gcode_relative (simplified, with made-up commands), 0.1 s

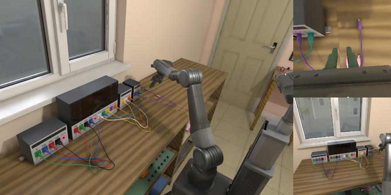R 667 -386 104, 42 1 -91, 2 -100 0, 21. Base. Camera -13 862 851, 42 -74 -52, -83 -55 11

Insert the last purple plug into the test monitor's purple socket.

G91 G1 X15.3 Y-14.3 Z-3.4 A0.1 B-0.4 C0.4 S24.4
